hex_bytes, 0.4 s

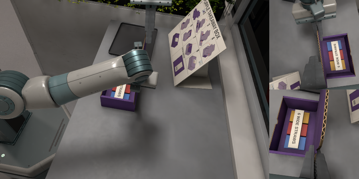R 52 609 483, 7 90 43, 99 0 -17, 2. L 81 445 573, 5 95 -32, -98 10 15, 0. Base. Camera 1565, 5 79 61, 100 -7 0

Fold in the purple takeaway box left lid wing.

7FA8018048098067FCFFF7A59389E27F1804800FF3800800800
